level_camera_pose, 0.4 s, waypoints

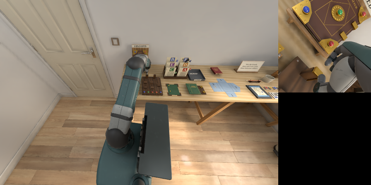R 90 680 807, 19 98 -1, 2 0 100, 15, tips 17 26 106, 17 69 108, 6 43 74. Base. Head -82 52. Camera 774, 0 79 62, 100 0 0
R522670452519598499502500600015t500500500i500500500m500500500 B500500500 E500500

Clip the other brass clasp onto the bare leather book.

R523676452519598500502500600016 E501500
